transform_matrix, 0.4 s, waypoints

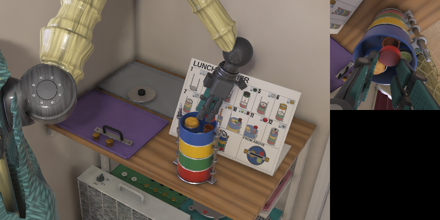R 244 -680 1121, 10 32 -94, -97 26 -1, 30. Base. Camera -882 -269 1985, 79 -20 -59, -23 -97 2
matrix: -0.238 -0.966 0.097 0.244 -0.913 0.257 0.318 -0.680 -0.332 -0.012 -0.943 1.121; gripper: 0.030
base: 0.000 0.000 0.000

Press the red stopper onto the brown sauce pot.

matrix: -0.239 -0.966 0.096 0.244 -0.912 0.258 0.320 -0.678 -0.334 -0.011 -0.943 1.095; gripper: 0.021
